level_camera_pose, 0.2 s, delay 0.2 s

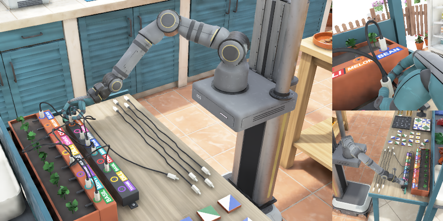R -352 780 1140, -23 53 -81, -97 -4 25, 3, tips 15 28 90, 15 49 91, 6 38 52. Base. Camera 841, 0 54 84, 100 0 0
R412695535477553419403496525003t500500500i500500500m500500500 B500500500

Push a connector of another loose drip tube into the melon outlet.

R412698535477553418403496525000t501508496i501492496
